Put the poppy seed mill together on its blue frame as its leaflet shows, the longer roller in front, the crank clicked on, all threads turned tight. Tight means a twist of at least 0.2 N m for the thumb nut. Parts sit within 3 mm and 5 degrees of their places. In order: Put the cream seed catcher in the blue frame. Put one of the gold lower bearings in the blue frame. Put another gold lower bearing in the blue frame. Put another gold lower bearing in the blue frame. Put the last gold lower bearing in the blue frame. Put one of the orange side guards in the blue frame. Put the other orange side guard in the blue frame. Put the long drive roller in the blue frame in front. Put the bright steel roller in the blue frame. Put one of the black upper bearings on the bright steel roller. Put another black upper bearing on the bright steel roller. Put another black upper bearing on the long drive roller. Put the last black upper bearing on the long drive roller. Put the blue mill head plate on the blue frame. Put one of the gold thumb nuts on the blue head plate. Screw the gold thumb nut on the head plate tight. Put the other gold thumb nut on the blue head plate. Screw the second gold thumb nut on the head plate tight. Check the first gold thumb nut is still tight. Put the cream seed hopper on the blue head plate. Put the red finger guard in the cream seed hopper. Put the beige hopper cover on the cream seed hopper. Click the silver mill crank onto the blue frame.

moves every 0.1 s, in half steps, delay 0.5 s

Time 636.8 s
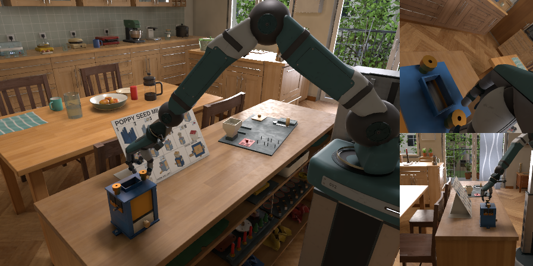C525 R452625443501600501404500527023t511518625i515569625m507544574e540510420

R535500511502500498500t498496501
R522500515502500498500
R512502516t499498500
R514502520502500498500t499499500i499497500
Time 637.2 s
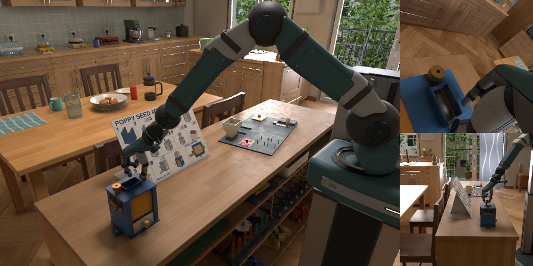C525 R450625439500600500404500527013t517528624i515569625m507544574e539510418

R517502524502500498500i499495499
R519502525502502498500i500492499
R511502522502500498500i500489499
R499500520502500498500i501489499
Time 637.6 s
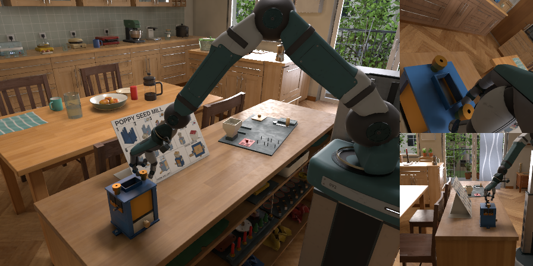C525 R457625440500600501404500527017t516526624i516572626m507544574e542507419

R477500509
R460500499498500500500i500500499
R465500489i500504500
R480498485498500502500
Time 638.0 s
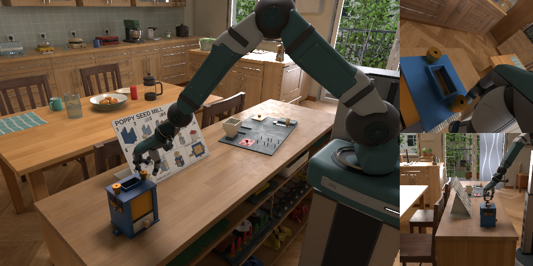C525 R459625445501600503404500527020t515525624i514575626m507544574e543507421

R488498482
R486500480498500502500t504504500
R483500480498500502500
R483500480498500502500t507509499
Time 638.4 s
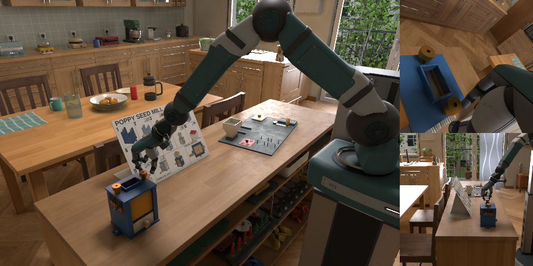C525 R455625447502600503404501527015t515525624i515565625m507544574e541509422

R491500479498500502500t506512498
R503500480498502502500t503512498
R523498491t500504499
R540498501502500500500t498498500
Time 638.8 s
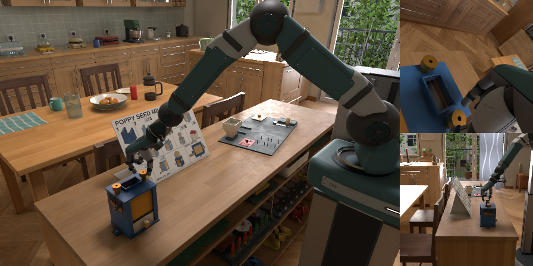C525 R452625443501600501404501527023t511518625i515568625m507544574e540510420

R535500511t498496501
R520500515502500498500t498497501
R514502518502500498500
R513502522502500498500
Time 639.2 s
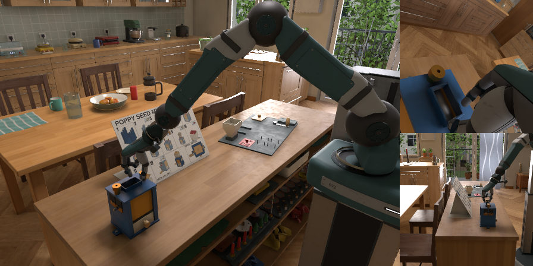C525 R450626439500600499404500527013t518528624i515568625m507544574e539510419

R517500522502500498500i499495500
R519502523502500498500i500492499
R511502522502500498500i500490499
R499500520502500498500i501489499
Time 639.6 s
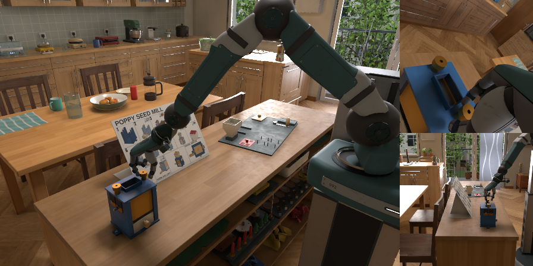C525 R457625440500600501404500527017t516525624i516571626m507544574e542507419

R477500509i501492499
R460500499498500500500i500499500
R465500491i500503500
R480500485498500502500i500504500
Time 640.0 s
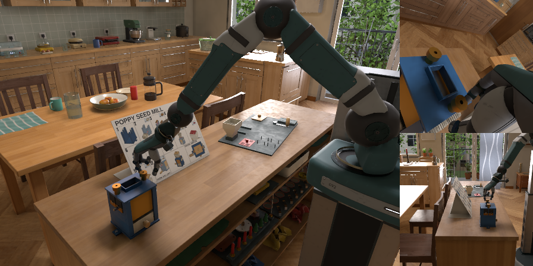C525 R459625445501600503404500527019t515525624i514575626m507544574e543507421

R488500480498500502500
R486500480498500502500
R483500480498500502500t505505499
R483500480496500501500t506509499
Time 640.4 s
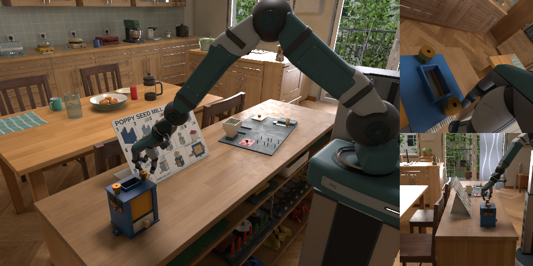C525 R455625447501600503404501527014t515525625i515565625m507544574e541509422

R489500478t506511499
R501498480498500502500t503511498
R525498491t500505499
R542498501t498499500
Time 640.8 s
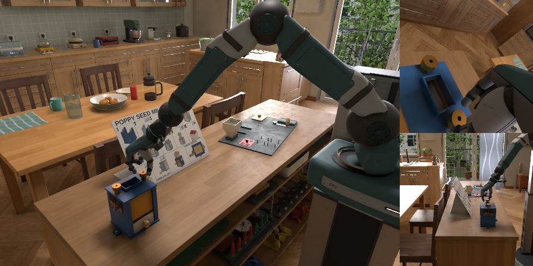C525 R452625444501600501404501527023t511518625i515568625m507544574e540510420

R537500511502500500500t498497501
R520502515502500498500
R512502518502500498500
R513502522502500498500
